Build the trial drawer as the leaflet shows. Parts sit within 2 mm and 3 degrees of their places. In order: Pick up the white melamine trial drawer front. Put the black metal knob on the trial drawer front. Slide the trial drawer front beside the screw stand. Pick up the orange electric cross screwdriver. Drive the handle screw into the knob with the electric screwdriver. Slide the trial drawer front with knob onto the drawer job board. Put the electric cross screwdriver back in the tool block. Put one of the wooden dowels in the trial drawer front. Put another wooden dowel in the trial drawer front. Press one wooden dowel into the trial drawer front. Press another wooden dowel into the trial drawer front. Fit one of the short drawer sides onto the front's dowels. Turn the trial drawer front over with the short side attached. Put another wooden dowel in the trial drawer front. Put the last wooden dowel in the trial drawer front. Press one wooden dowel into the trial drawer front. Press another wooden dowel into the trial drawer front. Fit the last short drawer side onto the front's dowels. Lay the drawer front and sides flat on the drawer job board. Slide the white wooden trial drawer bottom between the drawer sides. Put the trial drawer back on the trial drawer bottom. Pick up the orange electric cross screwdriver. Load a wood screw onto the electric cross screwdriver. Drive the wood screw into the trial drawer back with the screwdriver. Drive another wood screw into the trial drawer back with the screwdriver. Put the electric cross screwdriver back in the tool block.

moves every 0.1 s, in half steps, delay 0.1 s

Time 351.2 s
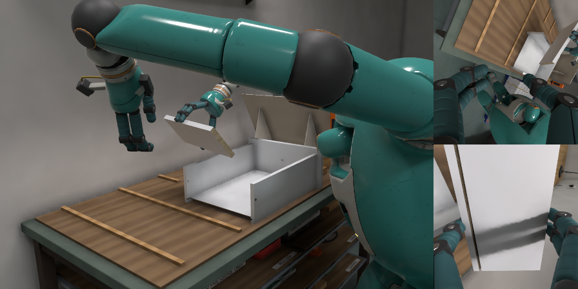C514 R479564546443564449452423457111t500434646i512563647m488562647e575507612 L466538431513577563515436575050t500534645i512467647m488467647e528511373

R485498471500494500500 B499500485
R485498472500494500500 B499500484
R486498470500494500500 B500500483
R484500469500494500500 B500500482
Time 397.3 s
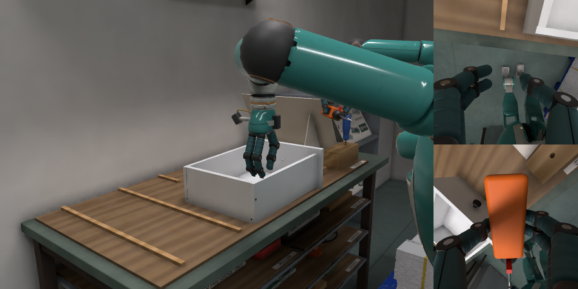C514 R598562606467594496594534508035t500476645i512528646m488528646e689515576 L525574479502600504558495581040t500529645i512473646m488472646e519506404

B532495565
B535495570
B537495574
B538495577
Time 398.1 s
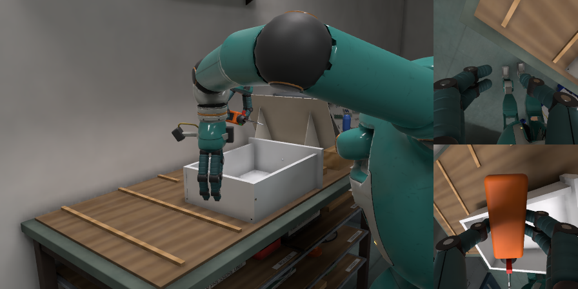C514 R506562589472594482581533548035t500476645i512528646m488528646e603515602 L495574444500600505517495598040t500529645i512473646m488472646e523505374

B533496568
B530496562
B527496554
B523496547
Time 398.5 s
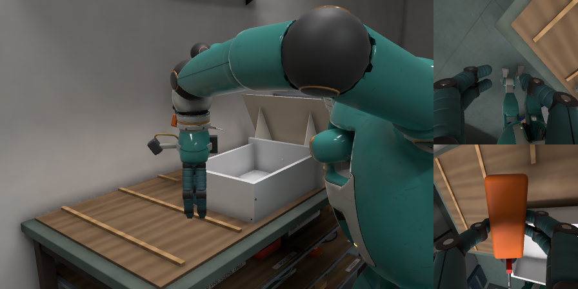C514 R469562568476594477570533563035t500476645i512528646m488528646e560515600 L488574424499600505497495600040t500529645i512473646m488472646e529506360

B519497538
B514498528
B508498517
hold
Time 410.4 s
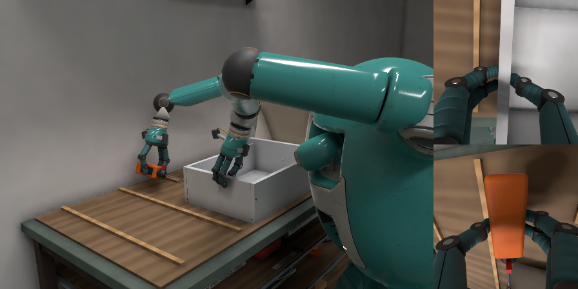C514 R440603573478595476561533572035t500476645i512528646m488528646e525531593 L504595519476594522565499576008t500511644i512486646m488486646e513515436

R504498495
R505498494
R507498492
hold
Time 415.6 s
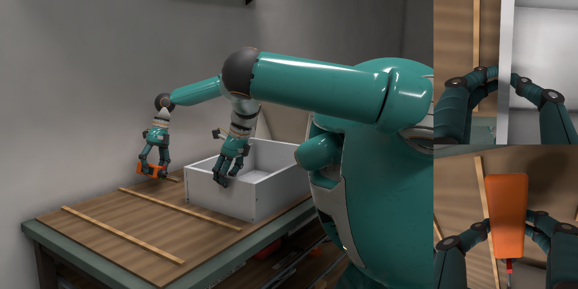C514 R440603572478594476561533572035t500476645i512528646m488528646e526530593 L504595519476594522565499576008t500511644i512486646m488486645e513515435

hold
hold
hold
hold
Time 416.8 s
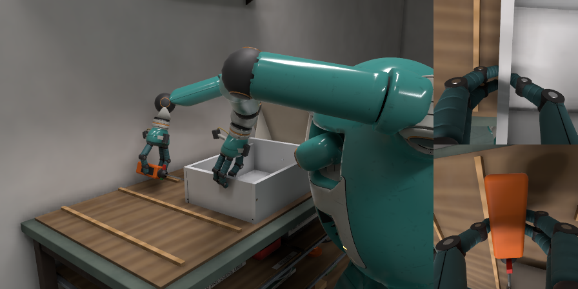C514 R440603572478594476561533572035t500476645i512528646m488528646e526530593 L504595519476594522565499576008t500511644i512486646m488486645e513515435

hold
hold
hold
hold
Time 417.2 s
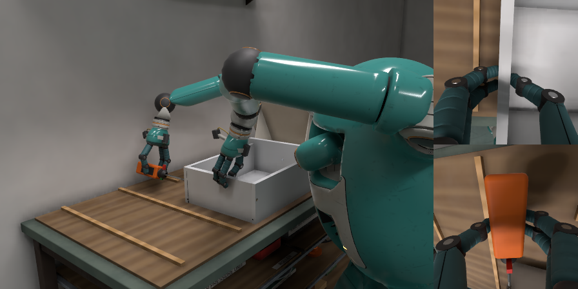C514 R441603572478594476561533572035t500476645i512528646m488528646e526530593 L504595519476594522565499576008t500511644i512486646m488486645e513515435

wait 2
R505500494 L495498504
R507500492 L494498505
hold
R508500491 L492498506
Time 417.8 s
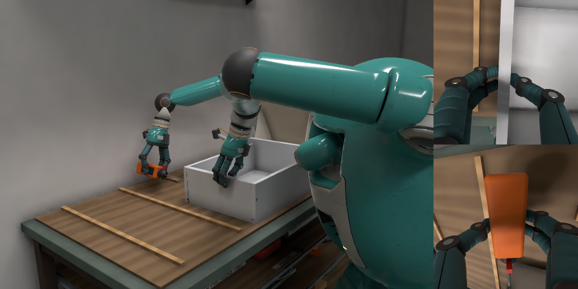C514 R441603572477594476561533572035t500476645i512528646m488528646e526530593 L504595519476595522565499576008t500511644i512486646m488486645e513515435

hold
L490498507
hold
R509502488 L490498507t500473485m500527486
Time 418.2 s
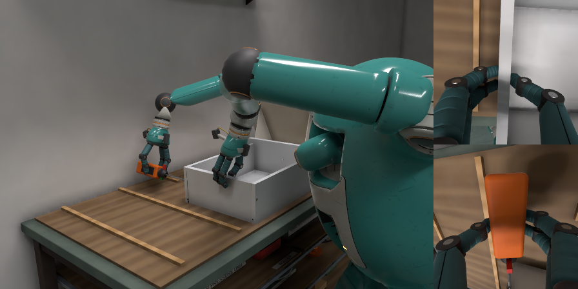C514 R441602572477594476561533572035t500476645i512528646m488528646e527530593 L504595519476595522565499576008t500511644i512486646m488486645e513516436

hold
hold
hold
hold
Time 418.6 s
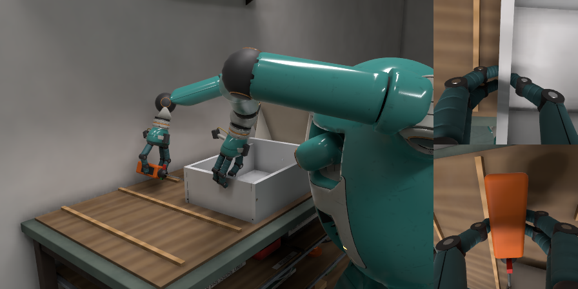C514 R441603572477594476561533572035t500476645i512528646m488528646e527530594 L504595519476595522565499576008t500511644i512486646m488486645e513516436

hold
hold
R510502490 L490500507
hold
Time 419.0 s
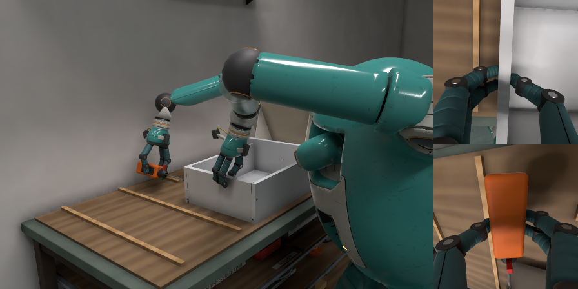C514 R441603572477594476561533572035t500476645i512528646m488528646e527530594 L504595519476595522565499576008t500511644i512486646m488486645e513516436

hold
R509502488
hold
hold
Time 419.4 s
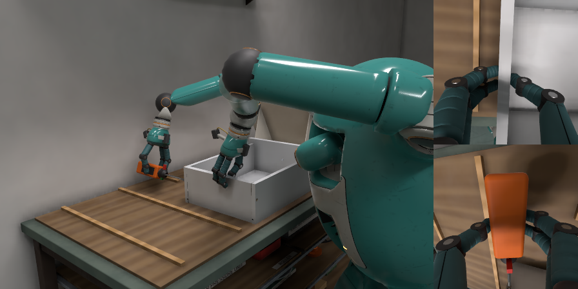C514 R441603572477594476561533572035t500476645i512528646m488528646e527530594 L504595519476595522565499576008t500511644i512486646m488486645e513516436

R509500488
hold
hold
R509502488
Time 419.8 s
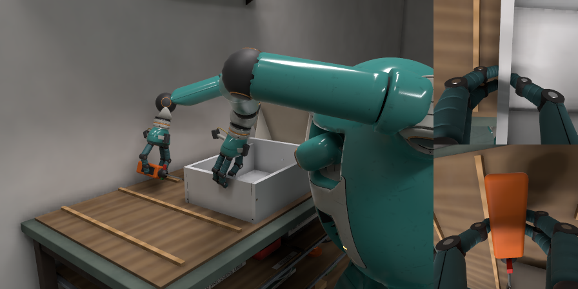C514 R441602572477594476561533572035t500476645i512528646m488528646e527530594 L504595519476595522565499576008t500511644i512486646m488486645e513516436

hold
R510502490
hold
R509502488
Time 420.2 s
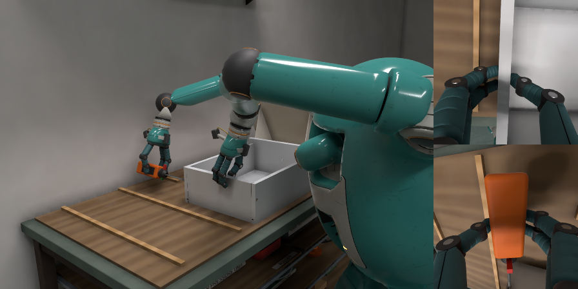C514 R441602572477594476561533572035t500476645i512528646m488528646e527530594 L504595519476595522565499576008t500511644i512486646m488486645e513516436

R509502488
hold
hold
hold
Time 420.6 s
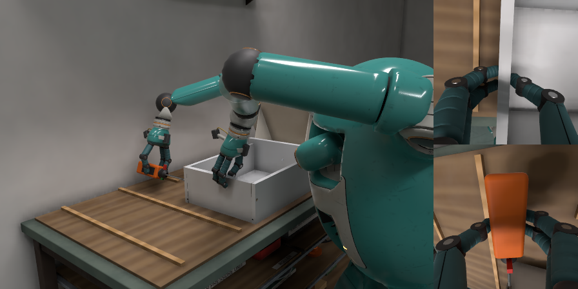C514 R441603572477594476561533572035t500476645i512528646m488528646e527530594 L504595519476595522565499576008t500511644i512486646m488486645e513516436

R510502487
hold
Rt500532484i500472490m500472490 Lt500470481i500523489m500524489
hold
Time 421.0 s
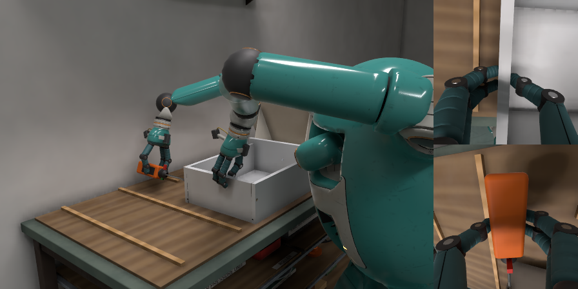C514 R441603571477594476561533572035t500476645i512528646m488528646e527530594 L504595519476595522565499576008t500511644i512486646m488486645e513516436

hold
hold
R512502489
hold
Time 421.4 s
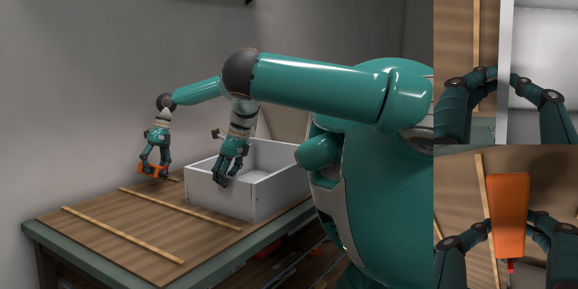C514 R441603571477594476561533572035t500477644i512529647m488529647e527530594 L504595519476595522565499576008t500511644i512485646m488486646e513516436

hold
hold
hold
hold
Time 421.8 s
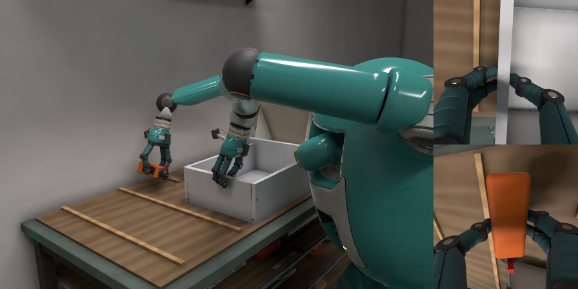C514 R442603571477594476561534572035t500477644i512529647m488529647e528529594 L504595519476595522565499576008t500511644i512485646m488485646e513516436

hold
hold
hold
hold
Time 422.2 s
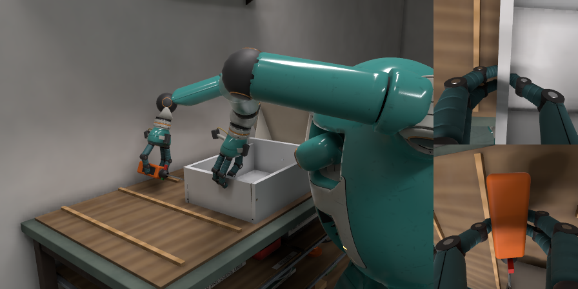C514 R442603571477594476561534572035t500477644i512529647m488529647e528529594 L504595519476595522565499576008t500511644i512485646m488485646e513516436

hold
hold
hold
hold
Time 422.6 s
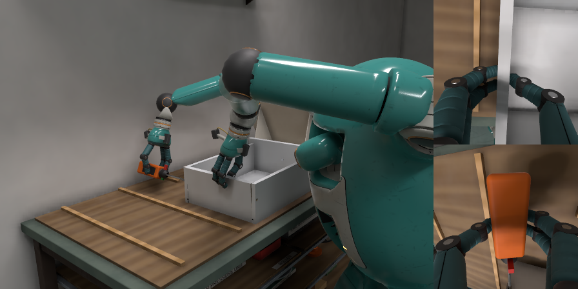C514 R442603571477594476561534572035t500477644i512529647m488529647e528529594 L504595519476595522565499576008t500511644i512485646m488485646e513516436

hold
hold
hold
hold
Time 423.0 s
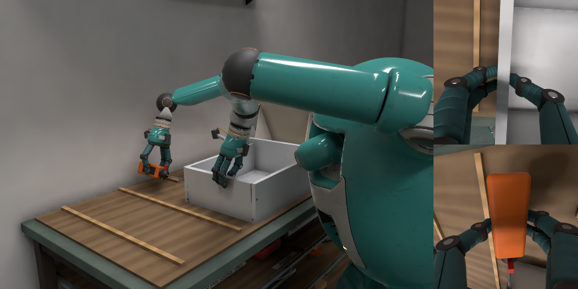C514 R442603571477594476561534572035t500477644i512529647m488529647e528529594 L504595519476595522565499576008t500511644i512485646m488485646e513516436

hold
hold
hold
hold
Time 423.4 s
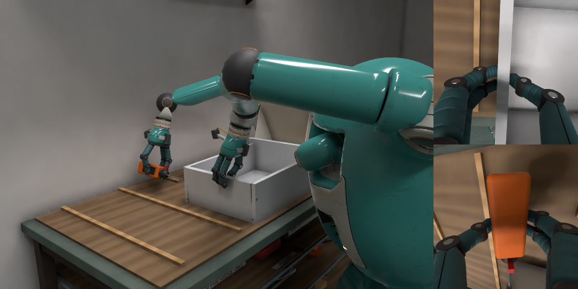C514 R442603571477594476561534572035t500477644i512529647m488529647e528529594 L504595519476595522565499576008t500511644i512485646m488485646e513516436

hold
hold
hold
hold
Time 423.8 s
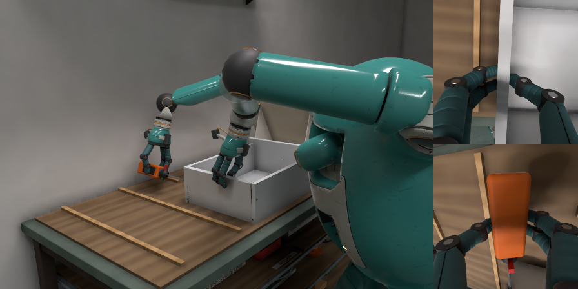C514 R442603571477594476561534572035t500477644i512529647m488529647e528529594 L504595519476595522565499576008t500511644i512485646m488485646e513516436

hold
hold
hold
hold
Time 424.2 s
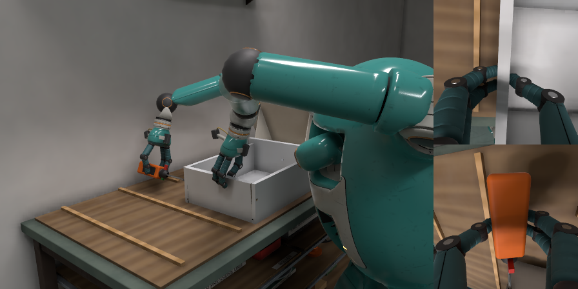C514 R442603571477594476561534572035t500477644i512529647m488529647e528529594 L504595519476595522565499576008t500511644i512485646m488485646e513516436

hold
hold
hold
hold
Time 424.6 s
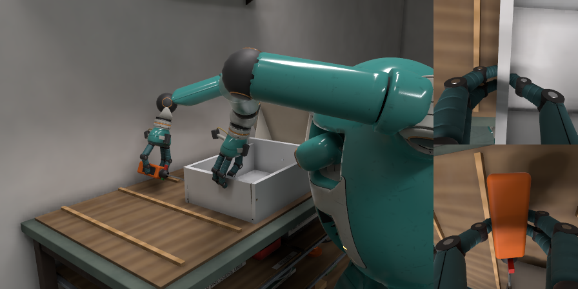C514 R442603571477594476561534572035t500477644i512529647m488529647e528529594 L504595519476595522565499576008t500511644i512485646m488485646e513516436

hold
hold
hold
hold
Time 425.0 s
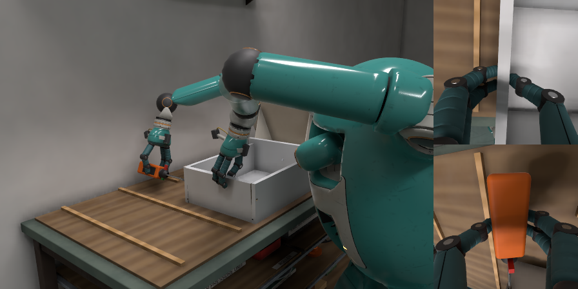C514 R442603571477594476561534571035t500477644i512529647m488529647e528529594 L504595519476595522565499576008t500511644i512485646m488485646e513516436

hold
hold
hold
hold
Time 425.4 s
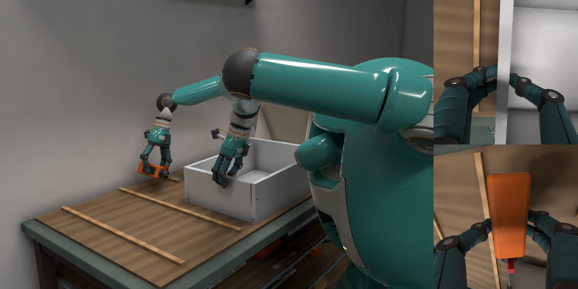C514 R442603571477594476561534572035t500477644i512529647m488529647e528529594 L504595519476595522565499576008t500511644i512485646m488485646e513516436

hold
hold
hold
hold
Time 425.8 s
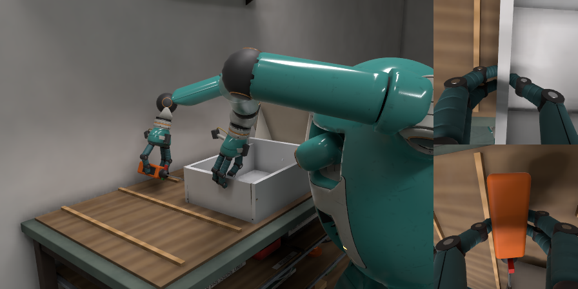C514 R442603571477594476561534572035t500477644i512529647m488529647e528529594 L504595519476595522565499576008t500511644i512485646m488485646e513516436

hold
hold
hold
hold
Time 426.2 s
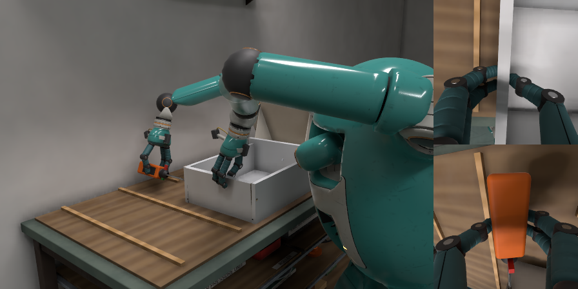C514 R442603571477594476561534572035t500477644i512529647m488529647e528529594 L504595519476595522565499576008t500511644i512485646m488485646e513516436

hold
hold
hold
hold
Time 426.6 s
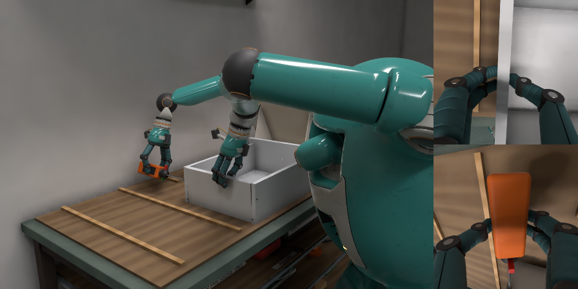C514 R442603571477594476561534572035t500477644i512530647m488529647e528529594 L504595519476595522565499576008t500511644i512485646m488485646e513516436

hold
hold
hold
hold
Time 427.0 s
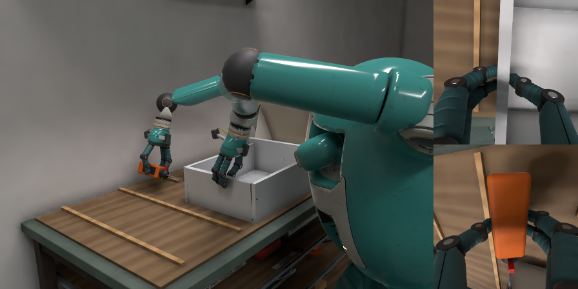C514 R442603571477594476561534572035t500477644i512530647m488529647e528529594 L504595519476595522565499576008t500510644i512485646m488485646e513516436

L493498508501500502500
R507502490
L494498509500500503500
R507502490
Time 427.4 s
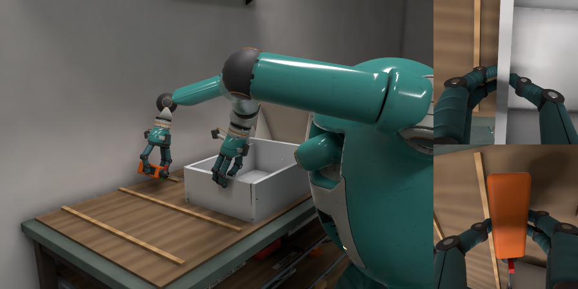C514 R442603571477594476561534572035t500477644i512530647m488529647e528530594 L504595519476595521565499576008t500510644i512485646m488485646e513516436

L494498509500500503500
L494498509
hold
R509502488t500530486m500470489
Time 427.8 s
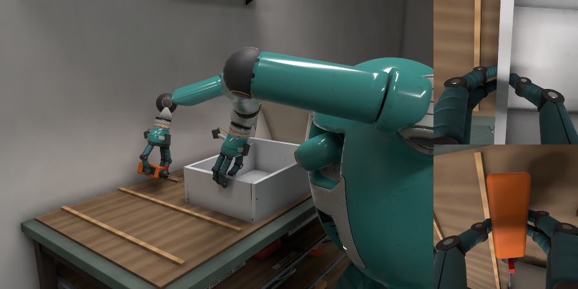C514 R442603571477594476561533572035t500477644i512530647m488529647e527530594 L504595520475595520564501576008t500510644i512485646m488485646e514515437

hold
hold
hold
R512500489
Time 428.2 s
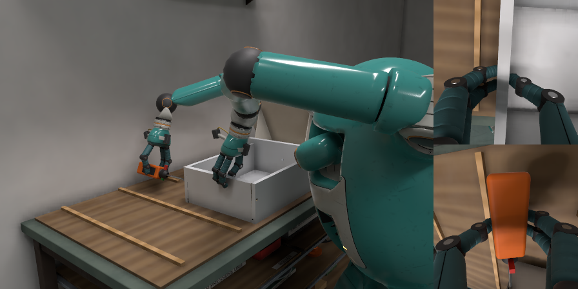C514 R442603571477594476561534572035t500477644i512529647m488529647e527530594 L504595520475595520564501576008t500510644i512485646m488485646e514515437

L493498508501500502500t500472482i500525488m500526487
hold
hold
L493498508502500503500
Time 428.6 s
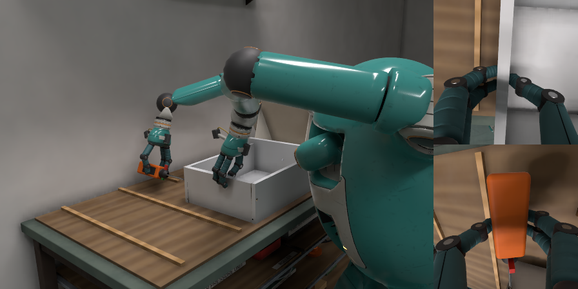C514 R442602571477594476561534572035t500477644i512530647m488529647e528529594 L504595520475595519564501577008t500510644i512485646m488485646e514515438

hold
hold
hold
hold
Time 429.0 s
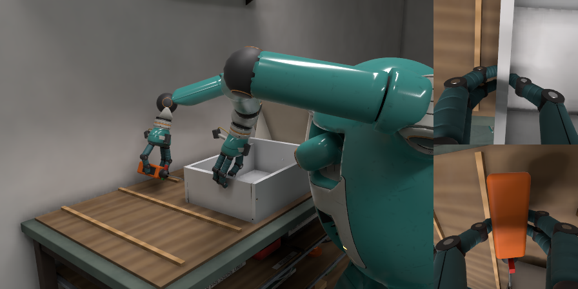C514 R442602571477594476561534572035t500477644i512530647m488529647e528529594 L504595520474595519564502577008t500510644i512485646m488485646e514515438

hold
hold
hold
hold
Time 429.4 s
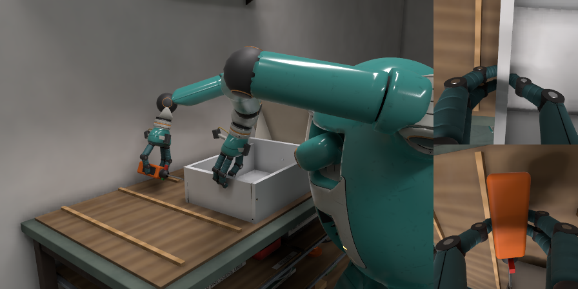C514 R442602571477594476561534572035t500477644i512530647m488529647e528529594 L504595520474595519564502577008t500510644i512485646m488485646e514515438

hold
hold
R510502487 L492498509
hold
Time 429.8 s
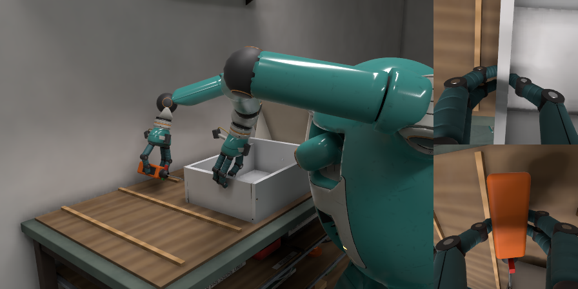C514 R442602571477594476561534572035t500477644i512530647m488529647e528529594 L504595520474595519564502577008t500510644i512485646m488485646e514515438

R513502488
L491498512
R512504486
hold
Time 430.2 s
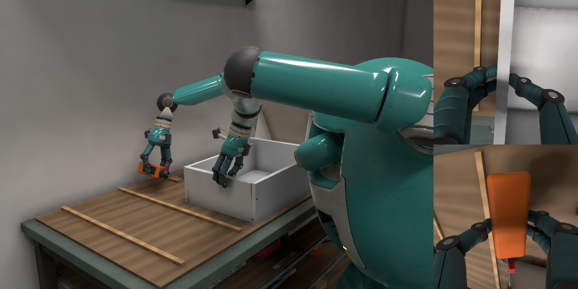C514 R442602571476594476561534572035t500477644i512530647m488529647e528529594 L504595520475595519564502577008t500510643i512485646m488485646e514515438

hold
hold
R512502486
hold
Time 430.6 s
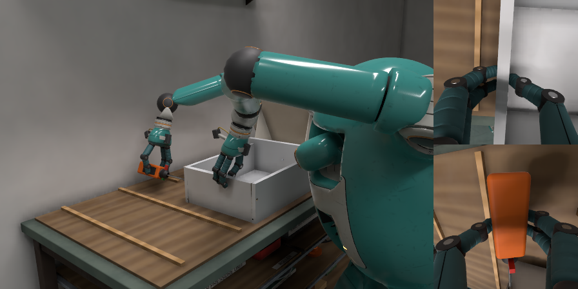C514 R442603571476594476561534572035t500477644i512530647m488529647e528529594 L504595520474595519564502577008t500510643i512485646m488485646e514515438

hold
R514504485
hold
hold
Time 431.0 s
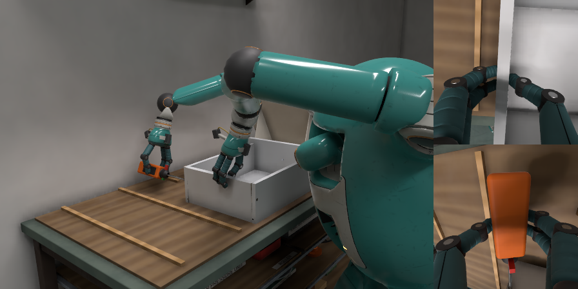C514 R442602570476594476561534572035t500477644i512530647m488529647e528529594 L504595520474595519564502577008t500510643i512485646m488485646e514515438

L490498510
hold
hold
R514502485
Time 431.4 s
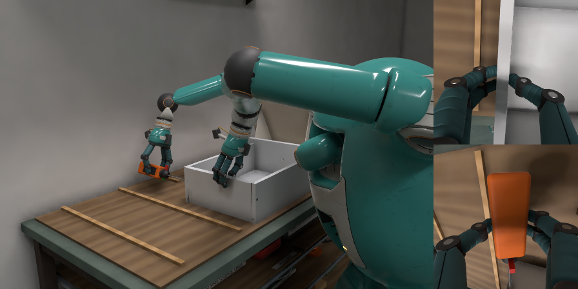C514 R442603570476594476561534572035t500477644i512530647m488529647e528529594 L504595520475595519564502577008t500510643i512485646m488485646e514515438

hold
hold
hold
hold
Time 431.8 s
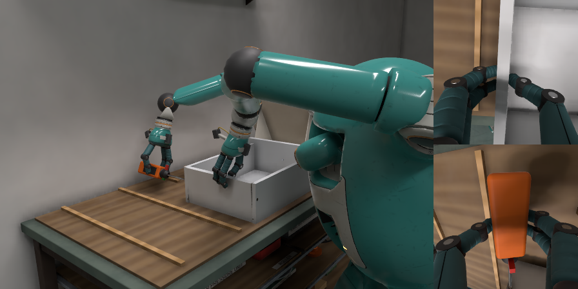C514 R442602570476594476561534572035t500477644i512530647m488529647e529529594 L504595520475595519564502577008t500510643i512485646m488485646e514515438

hold
R514504485
hold
hold
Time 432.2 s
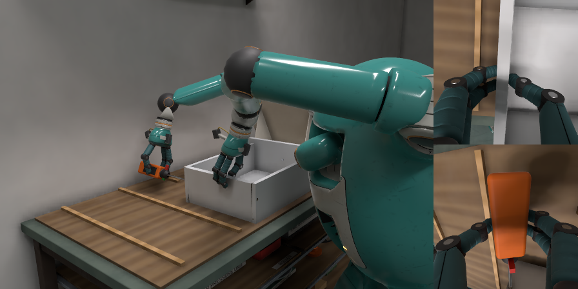C514 R443602570476594476561534572035t500477644i512530647m488529647e529529595 L504595520475595519564502577008t500510643i512485646m488485646e514515438

hold
hold
hold
hold
